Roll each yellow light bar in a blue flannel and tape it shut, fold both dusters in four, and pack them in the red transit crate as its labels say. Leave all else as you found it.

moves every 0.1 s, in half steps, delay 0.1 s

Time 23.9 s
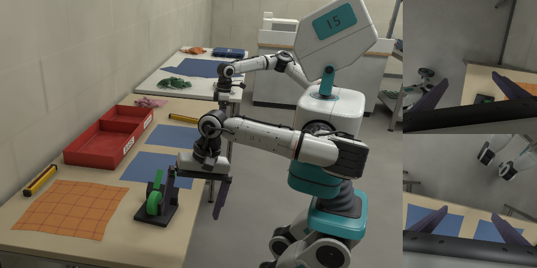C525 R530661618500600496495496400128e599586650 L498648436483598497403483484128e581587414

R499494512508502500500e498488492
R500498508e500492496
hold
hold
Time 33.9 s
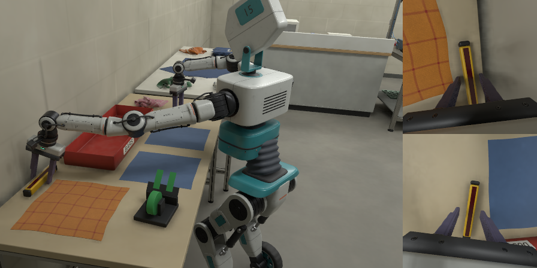C525 R473682710500600500461500408060e546604699 L350691538473596503405472512054e444628541

hold
R500502500 L500500500
R500504500 L500500500500500500494
R500514500 L500502500
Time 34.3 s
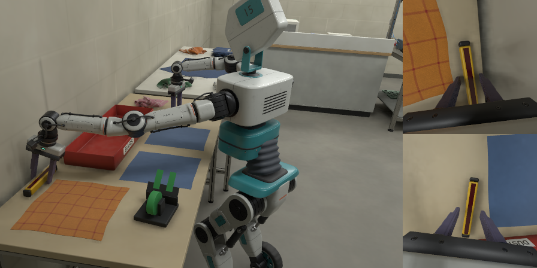C525 R473683710500600500461500408060e546604699 L350691538473596503405472512054e444628541

R500528500
R500534500 L498504500
R500534500 L498504500500500500495
R500532500
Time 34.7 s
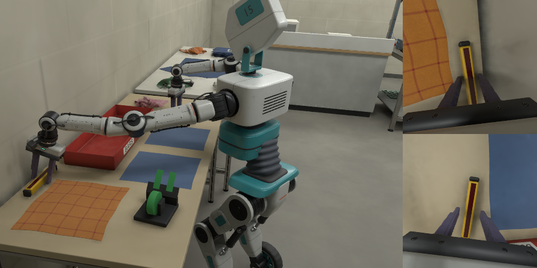C525 R473688710500600500461500408060e546608699 L350692538473596503405473512043e444628541

R498530500 L500502500500500500495
R500518500 L500502500
R500508500
hold
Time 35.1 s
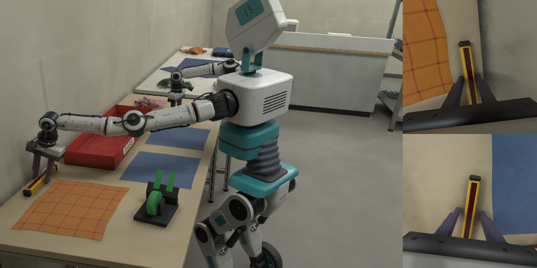C525 R473693710500600500461500408060e545611699 L350692538473596503405473512038e444628541

R500500500500500500495 L500502500500500500495
hold
L500502500500500500495
hold
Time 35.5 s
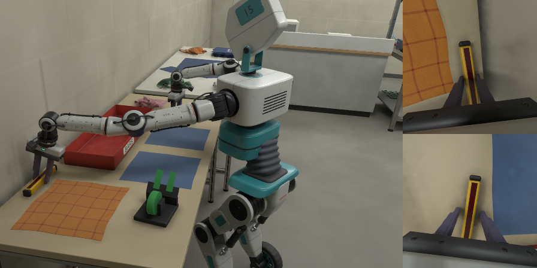C525 R473693710500600500461500408055e545611699 L350692538473596503405473512032e444628541

R498500500500500500495 L498504500500500500495
hold
R500500498500500500495 L498502500500500500495
hold
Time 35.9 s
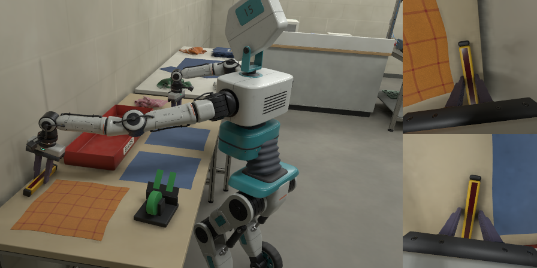C525 R472693710500600500461500408050e545611699 L350692538473596503405473512028e444628541

R500500502500500500495
L500502500500500500504
R500502500500500500495
hold
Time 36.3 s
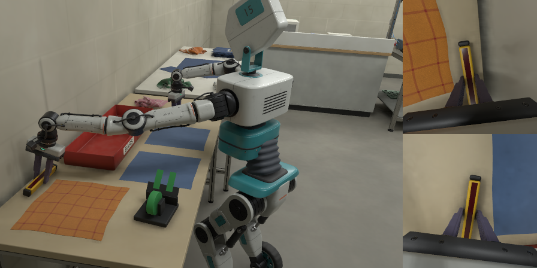C525 R473693710500600500461500408035e545611699 L350692538473596503405473512028e443627542

R500500500500500500495
hold
R500500500500500500495
hold
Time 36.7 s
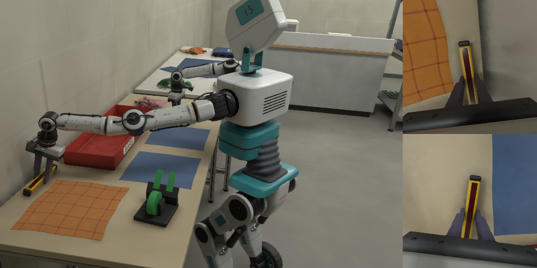C525 R473693710500600500461500408028e546611699 L350692538473596503405473512028e443627542

hold
hold
R500500500500500500495
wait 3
R502480500 L506474500
R502460500 L514448497
R504450500e504468502 L520436497
R506454498500498500500e504468502 L524438499
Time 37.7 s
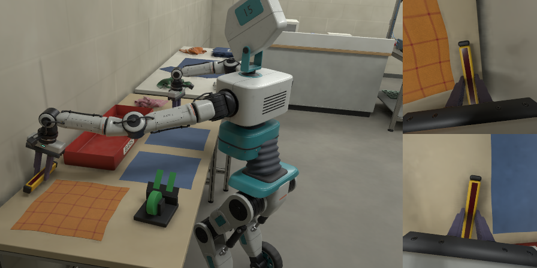C525 R473688710500600500461500408028e547606700 L352685537473596503404473512028e446628535

R506460498500494500500 L530446504500502498500
R506466496500490500500 L541454510500504498500
R508474496500484500500 L555464515500504496500
R510480493500480500500 L567472518500504494500e532486436
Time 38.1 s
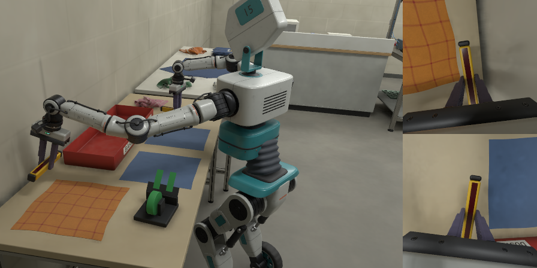C525 R474680709500600500467500406028e549602701 L360674539474596503405473514028e450628524

R509488491500476500500 L578480525500506492500
R509494491500472500500 L588486529502508492500
R511496491500470500500 L590488531502510492500
R513496491500470500500 L592486536499510490500e545372453
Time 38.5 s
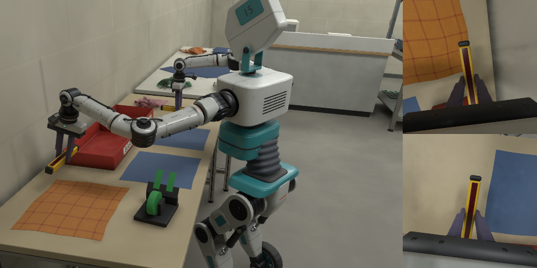C525 R476678707500600500486500401028e551600703 L377670544478598503404478519028e460615508

R511496491500470500500 L595488538499508490500e538394474
R509496491500472500500 L592492534499508490500e535426482
R511496491500472500500 L586492537501508490500
R511498491500470500500e510492505 L581492541502506492500
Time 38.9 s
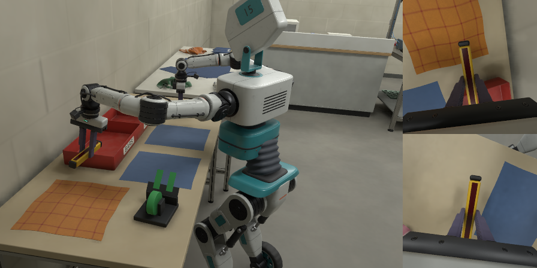C525 R479677705500600500508500400028e554599705 L398668552485599502404485526028e468596504

R511498491498470500500e506490504 L575494548500506494500
R511496491500472498500e508498506 L571496550500508494500
R512496493500472500500e510496507 L567498554500508492500
R512500493500470500500 L562500560500508494500
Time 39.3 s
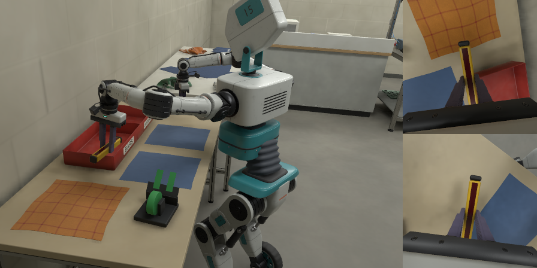C525 R481677703500600500531500405028e556598706 L415667563490599502405490531028e469595504

R512498493500472500500 L558504565500508494500
R509498491500474500500 L552504567500508494500e459568521
R508500494500480500500 L539504554e465556522
R506500496500486500500 L524504535500502498500e483502517
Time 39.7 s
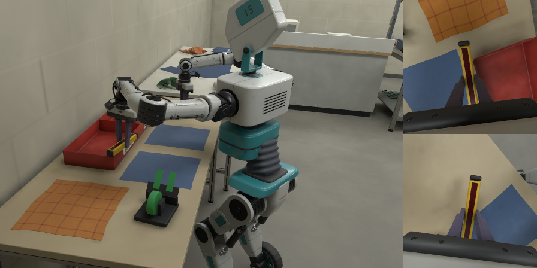C525 R484677702500600500550500413028e558598708 L427668577494600502407494536028e461606508

R506498498500488500500 L516500531e491458519
R504498498500488500500 L516500533502502498500
R504500498500488500500 L518502535502504498500
R506500498500484500500 L523504553500506498500
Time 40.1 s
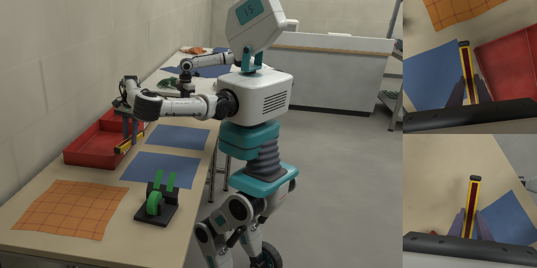C525 R485677701500600500558500419028e559598708 L431669584496600501407496538028e459596513

R510500495500476500500 L533508574500506498500
R512502493498472500500 L537512586500506498500
R512502493498472500500 L535512588500506498500
R512500493500472500500 L534510590502506496500
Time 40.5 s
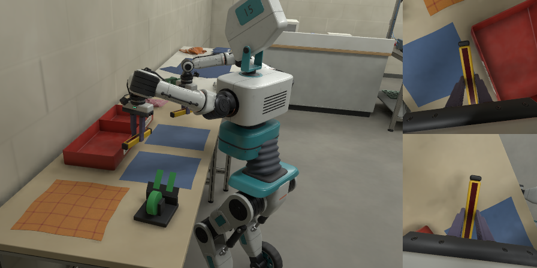C525 R487677700500600500572500431028e561598710 L439672600497600500409497542028e454580533

R510500495500472500500 L534510590502508496500
R510500493500472500500 L533512588502508498500
R512500493500474500500 L533512584500506498500e489494587
R508498496500484500500e504494500 L521506555e491504553
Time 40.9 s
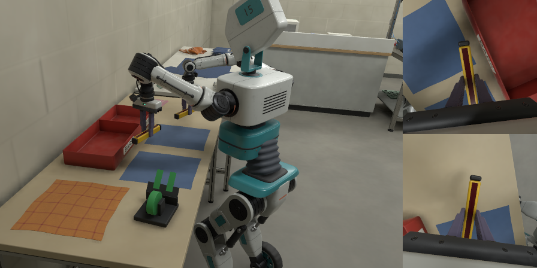C525 R489678699500600500584500446028e562599711 L446675617500600500412500547028e452576549

R502498500
hold
L498496498
hold
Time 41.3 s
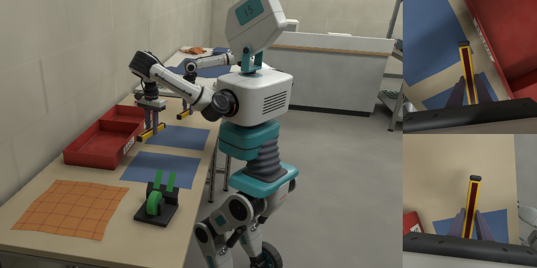C525 R490678699500600500588500452028e563598711 L448676624500600500412500548028e451576556

hold
hold
L500496496
hold
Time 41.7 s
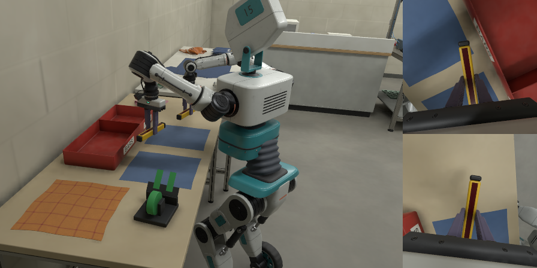C525 R490678699500600500588500452028e563598711 L448675624500600500412500548028e451576556

L502496498
hold
L500498500
B500500501
B498500509
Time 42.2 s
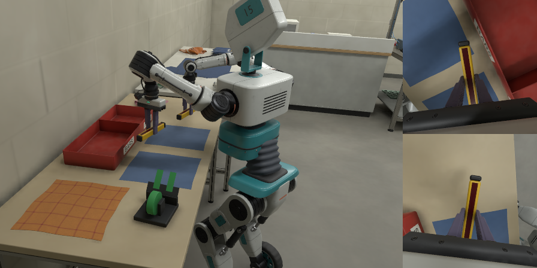C525 R490678699500600500588500452028e563598711 L449675624500600500412500548028e451576555

B495500524
B491500541
R498498496 L500498496 B487499554
R498498496502498500500 B485499562
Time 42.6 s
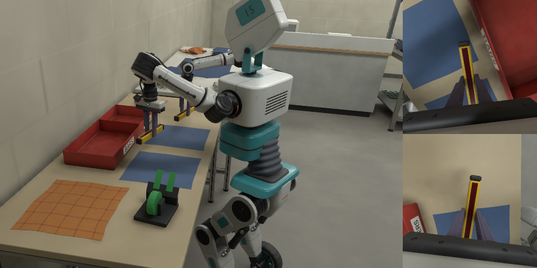C525 R484678692500600499591500458028e556598709 L448675614500600500409500541028e455576546

L502498498 B485499564
B487499561
B489499553
B491500541
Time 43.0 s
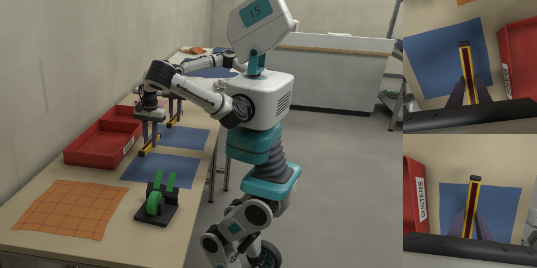C525 R471678666500600500598500479028e536598698 L453675583500600500402500521028e476576516

B494500525
R502498502 L500498502
R502500504498502500500 L498500504
R500500504 L498500504
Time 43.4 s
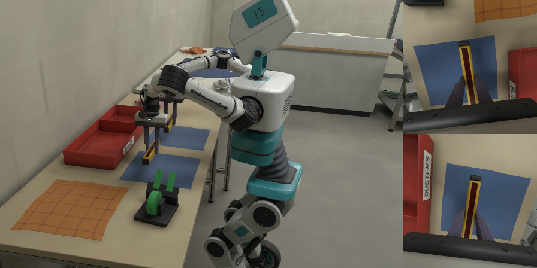C525 R468677659500600500599500485028e533598696 L455675575500600500401500515028e480576511

hold
hold
hold
hold
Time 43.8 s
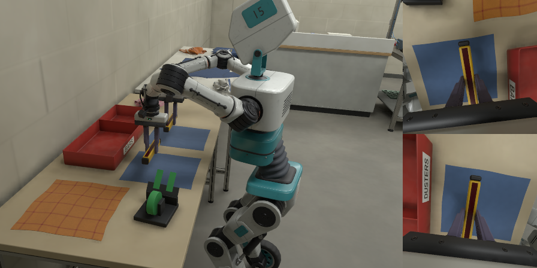C525 R468678659500600500599500485028e533598696 L455675575500600500401500515028e480576512

R500514500 L500518500
R500530500 L500538500
R500538502 L500546500
R502538502 L502544500
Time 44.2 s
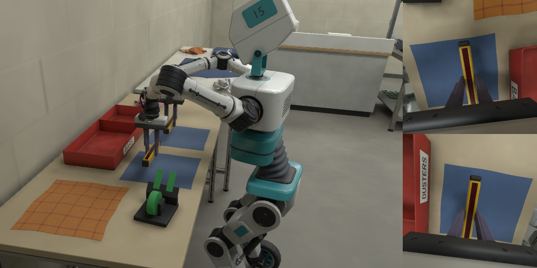C525 R468682659500600500599500485028e532601696 L455681575500600500401500515028e478578514

R502536500 L502544500
R500534500 L500540500500502502500
R500524500 L500528500
R500516500 L502516500
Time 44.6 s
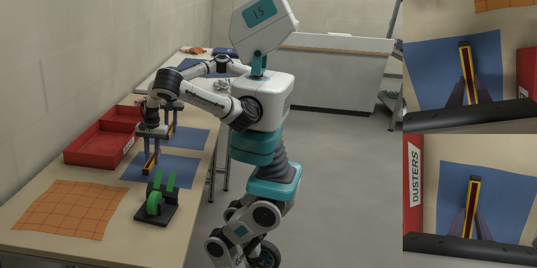C525 R468690660500600500599500485028e532605696 L455690575500600500401500516028e475581516

R500510500 L500510500
R500510500 L500510500
hold
hold
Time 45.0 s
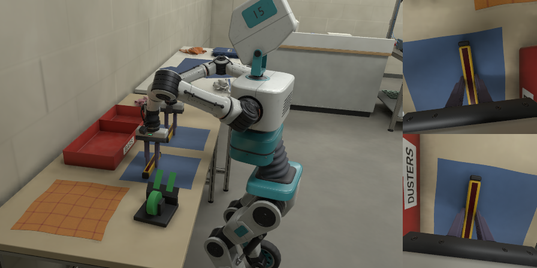C525 R468693660500600500599500485028e531607696 L455693575500600500401500516028e475582517

R500498500
hold
hold
hold
R500500500500500500518 L500502500500500500518
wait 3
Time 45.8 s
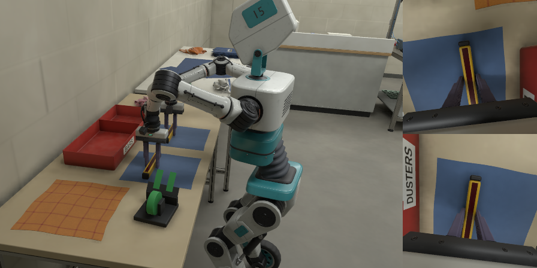C525 R468693660500600500599500485032e531607696 L455693575500600500401500516046e475582517

hold
hold
R500496500e500490498 L500494500
R500476500 L500470500
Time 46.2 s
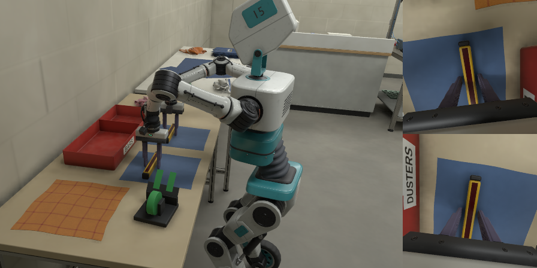C525 R468693660500600500599500485046e531606696 L455692575500600500401500516046e475582517

R500454502 L500442500
R496448506 L502428498
R487456515500500500495 L506426496500500498496
R476474532 L509424491
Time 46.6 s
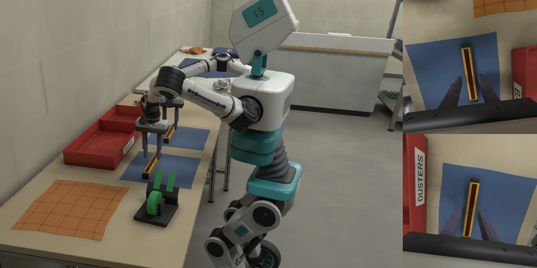C525 R467683661500600500599500485046e532601696 L456678575500600500401500516046e480577512

R467490544 L511422487500500500495
R459500553 L513418485
R452504559e483512479 L515416483500500500495
R448506561502500502495 L517416481
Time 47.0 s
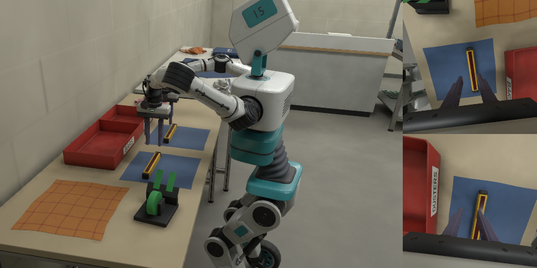C525 R458682673501600499599499485041e530604693 L458660572499600501401499516036e487572504

R454508559 L517422483498500498500
R472506536502500502495 L509452491
R489502513
R498500500500500500497 L500500498
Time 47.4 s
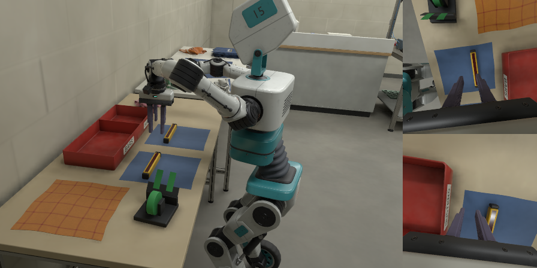C525 R452683681500600500599500485031e526607689 L461649569500600500401500516036e491569501

R500500500500500500500 L500502498500500500497
hold
hold
hold
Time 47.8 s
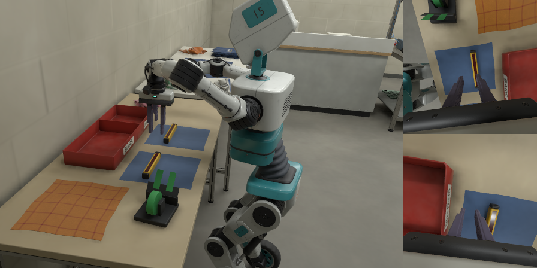C525 R452683681500600500599500485028e526607689 L461649569500600500401500516033e491570501

L498498496502498500500
L494494492504496502500
L491492489506494502500
L489490485506492502500
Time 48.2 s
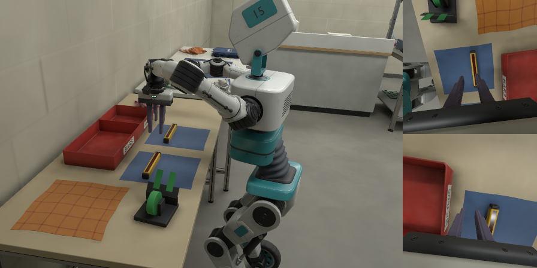C525 R452683681500600500599500485028e526607689 L460648568499600503401499513033e492571498

L487488481508488504500e520508471
L487486479512488503500e524512464
L487486477514488503500e524520458
L486486475514486503500e525526456
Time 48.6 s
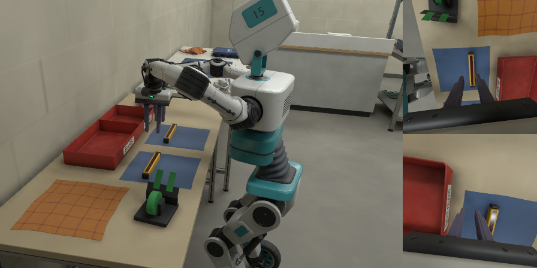C525 R452683681500600500599500485028e526607689 L457645563496599512400496504033e497574490

L486488475516486503500e525534454
L489488479520486503500e527540452
L489490483522486503500e525548452
L491492487524486501500e523558454
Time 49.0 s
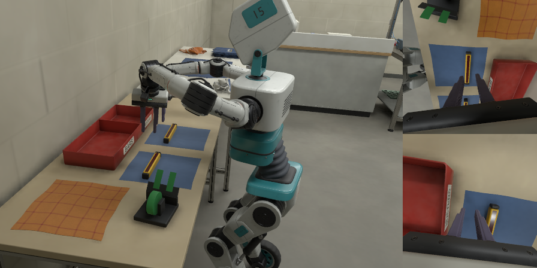C525 R452683681500600500599500485028e526607689 L454642558492596526401494492033e503584479

R500500500 L494494494528488500500e522564459
L494494504530492500500
L497496514530494498500e508582471
L502496526532496498500e503586482
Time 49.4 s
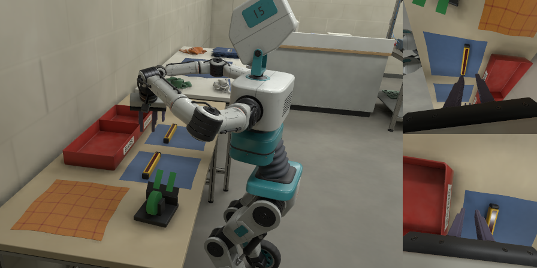C525 R452682681500600500599500485028e526607689 L453641558490589544401496485033e506596473

L505492542534500498500e495588488
L507488554534506498500e482588501
L512486563532510498500e473588516
L516484573530512498500e468584526
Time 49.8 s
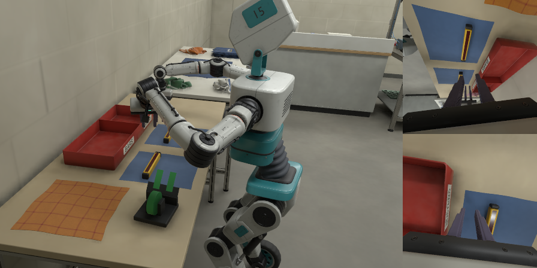C525 R452683681500600500599500485028e526608689 L454639570493573568401503487033e503620472

L523482579526516496500e458570537
L527484579522518497500e455556545
L527490575514518495500e453540547
L528496568506520494500e451522547
